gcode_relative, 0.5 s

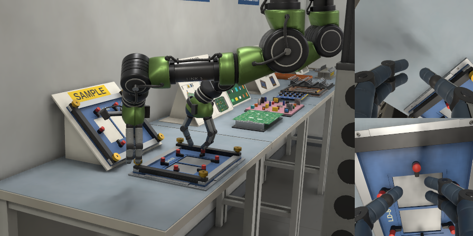R 365 -50 54, 0 0 -100, -100 0 0, 31, tips 0 -25 146, 12 23 147, -12 24 147. L 400 289 96, 1 0 -100, 60 -80 0, 16, tips 0 17 146, 12 -16 146, -12 -16 147. Base. Camera -228 1308 468, 43 -88 -22, -89 -45 3

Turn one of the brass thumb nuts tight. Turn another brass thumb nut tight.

T1 G91 G1 X23.9 Y-16.4 Z11.6 A0.0 B-0.4 C1.8 S30.7
T2 G91 G1 X15.3 Y-33.0 Z-7.2 A0.0 B0.1 C8.7 S31.8
T2 M100 (thumb) 0.0 8.1 0.0
T2 M100 (index) 0.0 -7.9 0.0
T2 M100 (middle) 0.0 -7.5 0.0
